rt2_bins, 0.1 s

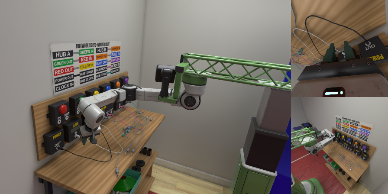R 798 346 153, 38 -24 -89, 54 84 0, 30. Base. Camera 210 1095 753, 33 -89 -33, -92 -37 9

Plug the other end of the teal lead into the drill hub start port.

0 119 112 126 126 125 88 173 128 128 128
